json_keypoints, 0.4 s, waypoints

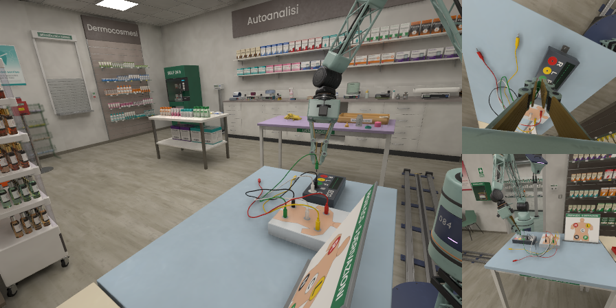R 560 -167 128, 17 36 -92, -95 32 -6, 11. Camera 849 729 451, 7 -95 -30, -100 -5 -6
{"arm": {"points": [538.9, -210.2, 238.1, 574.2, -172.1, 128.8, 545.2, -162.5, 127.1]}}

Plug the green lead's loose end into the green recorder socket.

{"arm": {"points": [533.5, -192.5, 216.9, 565.9, -146.2, 110.5, 547.0, -139.9, 109.4]}}
